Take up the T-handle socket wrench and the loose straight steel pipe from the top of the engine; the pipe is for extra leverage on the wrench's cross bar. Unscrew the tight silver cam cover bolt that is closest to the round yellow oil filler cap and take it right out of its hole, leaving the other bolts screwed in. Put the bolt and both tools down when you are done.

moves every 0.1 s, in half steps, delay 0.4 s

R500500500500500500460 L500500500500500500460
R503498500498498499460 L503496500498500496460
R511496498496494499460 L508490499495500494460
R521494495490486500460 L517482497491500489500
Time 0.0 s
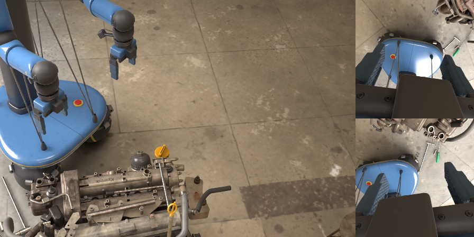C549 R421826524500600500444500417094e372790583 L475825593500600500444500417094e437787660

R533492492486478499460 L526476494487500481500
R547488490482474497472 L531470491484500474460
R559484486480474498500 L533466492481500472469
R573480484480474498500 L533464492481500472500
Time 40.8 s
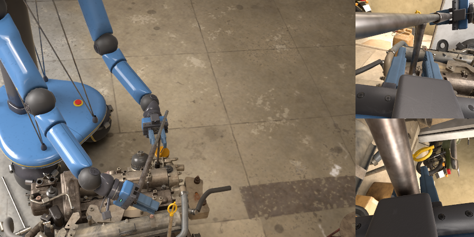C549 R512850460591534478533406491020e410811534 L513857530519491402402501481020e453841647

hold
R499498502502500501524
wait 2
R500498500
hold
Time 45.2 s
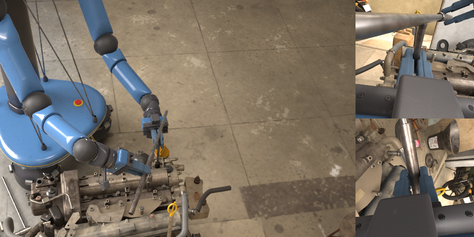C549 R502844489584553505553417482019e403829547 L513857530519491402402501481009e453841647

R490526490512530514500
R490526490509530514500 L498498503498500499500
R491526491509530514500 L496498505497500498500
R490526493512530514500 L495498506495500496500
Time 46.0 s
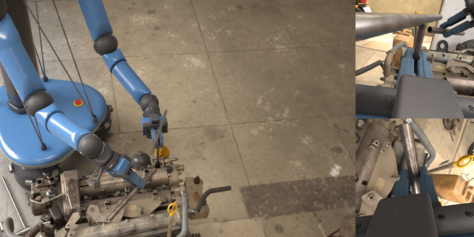C549 R498856484569570483553434447019e404831551 L512857530519489402402502481008e453841647

R491534496512530514500
R490540497511530515500 L499498502
R488542496511530515500 L499498502500500500500
R491544496512526514500
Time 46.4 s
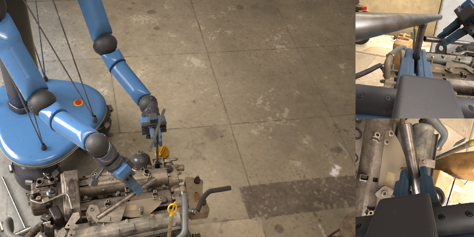C549 R496862482556579476546446429019e407830551 L511857532519484403402504481008e452842648

R492544497511524513500
R493542500506518509500
R496542502504510505500
R497532500
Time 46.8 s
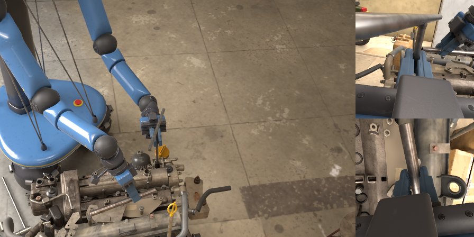C549 R494873481541587473534458416019e411826551 L511857532519484403402504480008e452842648

R500520500500502500500
R499512502
R499504502
hold
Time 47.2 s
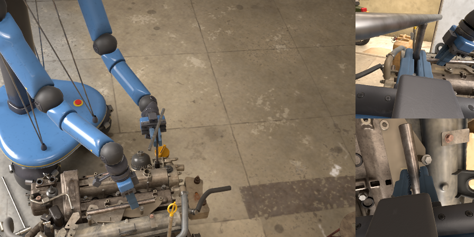C549 R493882481534590473528463411019e414824550 L511857532519484403402504481008e452842648

hold
R499500502500500500510 L500498500500500500509
hold
hold
hold
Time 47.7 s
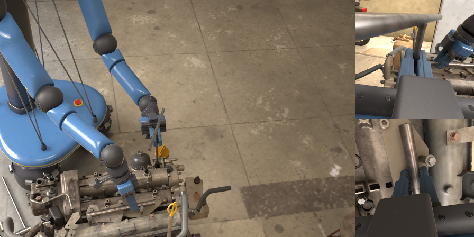C549 R493884481534590472527463411019e414824550 L511857532519484403402504481008e452842648

R500500500
hold
R499492502
R495486504
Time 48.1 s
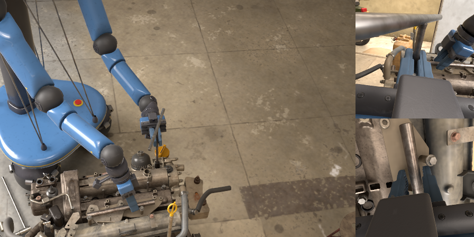C549 R493884481534590472527463411029e414824550 L511857532519484403402504481009e452842648

R490474507500500500497
R486458512
R489446519503504500496
R495434524506510495500
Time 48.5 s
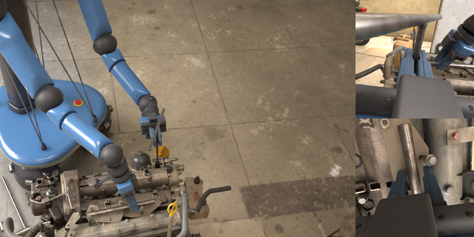C549 R493883481534590472527463411029e413825550 L511857532519484403402504481009e452842648

R503424530509516491497
R513414537511522488500
R519408538513526485497
R519408538513528485500
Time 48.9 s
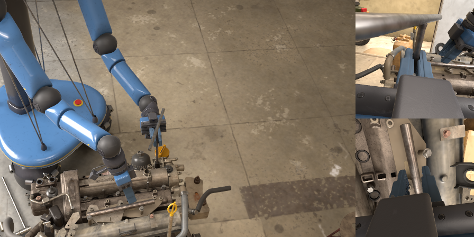C549 R491871485535590473523464410025e410829553 L511857532519483403402504481009e452842648

R521412540515528486497
R522416541515528486500
R529434553512524487497
R536456566511522488500
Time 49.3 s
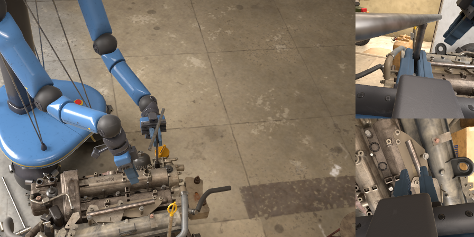C549 R494852493539588474501471404019e413828555 L511857532519483403402504481009e452842648

R544476576511520488497
R548488584510518490500
R548494587510518490497
R548494587510518490500
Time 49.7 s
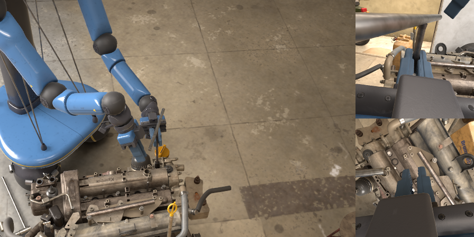C549 R500837505543587474480481404013e418826558 L511857532519483403402504480009e452842648

R548494587508518489497
R550494588508518489500
R545502577509516491500
R535514560506514495500
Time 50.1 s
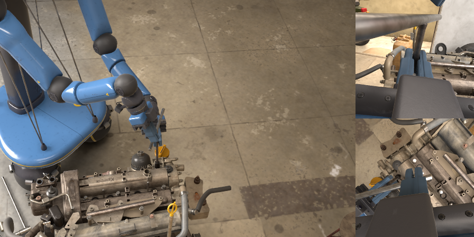C549 R511835524546585474465491407003e422827568 L511857532519483403402504481009e452842648

R522530541504508495500
R510546520502504497500
R501544506
R499534502
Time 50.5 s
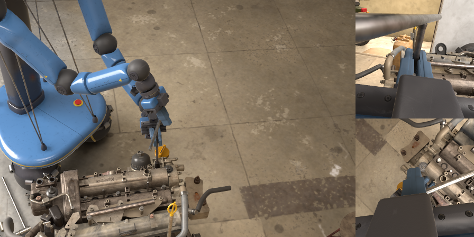C549 R521836541548583473453499412000e426826576 L511857532519483403402504481009e452842648

R500518500
R500506500
hold
hold
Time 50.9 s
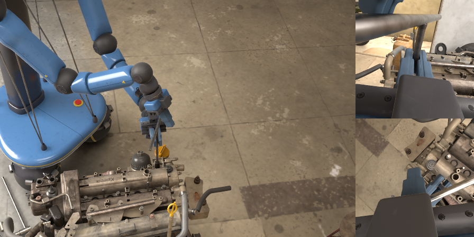C549 R522845543549583473451500413000e424829579 L511857532519484403402504481009e452842648

R490500510
R479500519
R472500522
R466502520
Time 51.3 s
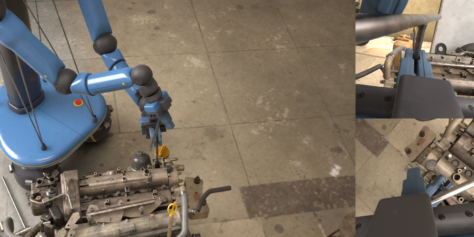C549 R522846543549583473451500413000e423829579 L511857532519483403402504481009e452842648

R452504515
R445504505
R439502485
R440500464
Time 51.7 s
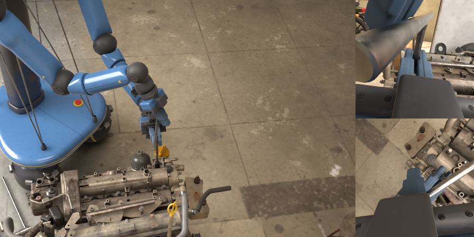C549 R517846548549583473451500413000e419834581 L511857533518484403402505481009e452842649

R454498437
R473498418
R506496410 L505500506499500502509
R541492423
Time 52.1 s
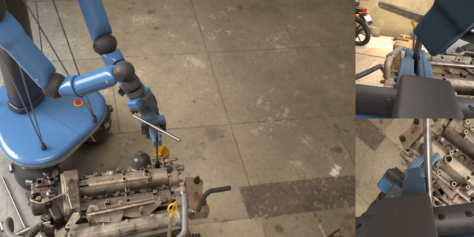C549 R504847545549583473452500412000e410840581 L511857532518484403402505481009e452842648

R568490453
R583494484
R584494521
R571496552
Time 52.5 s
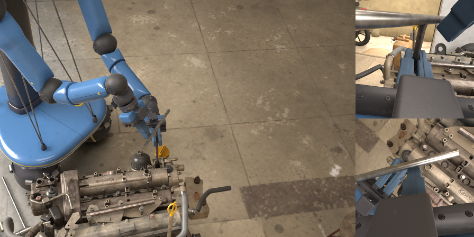C549 R505846527549583473452500412000e413836572 L511857533518483403402504481009e452842648

R543498578
R510500591
R471504581
R441506561 L500498500500500500509
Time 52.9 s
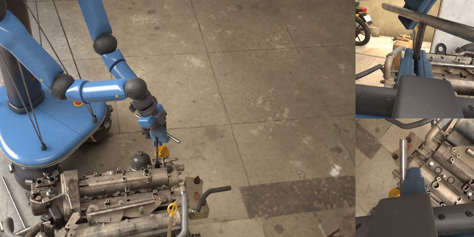C549 R522845530548583473451500413000e424827572 L512857533519483403402504480010e453842649

R422504530
R415502495
R426502459
R445500433
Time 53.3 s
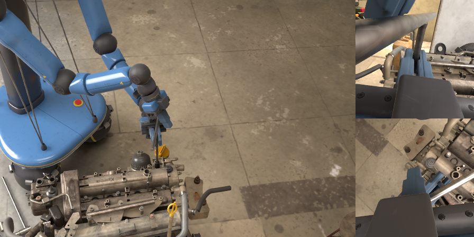C549 R517846547549583473451500413000e419834581 L511857532518483403402504481009e452842648

R478498415 L503500500
R508494407 L508500506499498502509
R547492428 L500500503499500502497
R573494454
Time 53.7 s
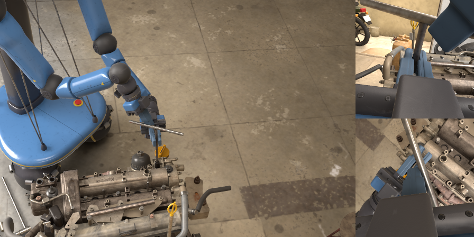C549 R502846541549583474452501412000e409840579 L510857532517484403402505482010e452842648

R583494491
R582494527 L500500500
R564496559
R539498583
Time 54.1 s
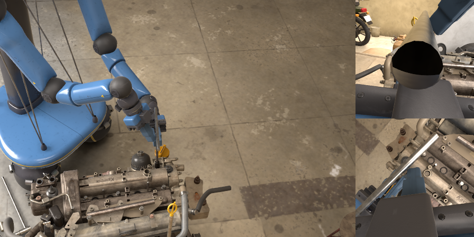C549 R510845525549583473452500413000e417832570 L511857532518483403402504481009e452842648

R502502590
R464506580
R436508555
R417510526
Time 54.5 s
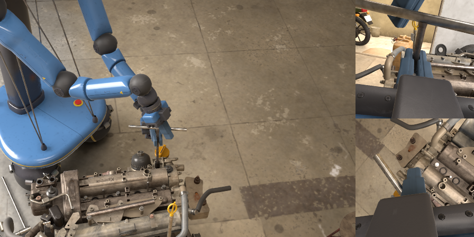C549 R523845536549583473451500413000e425827575 L511857533519483403402504481009e452842648

R414508489
R424506455 L505498494
R452500426
R480498409 L505500504499500502509
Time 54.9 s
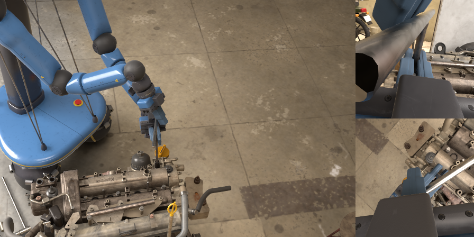C549 R511845548549583473452500412000e415836581 L511857533518484403402505481009e452842649

R517494411
R552490429 L501500506
R574492462
R584492494
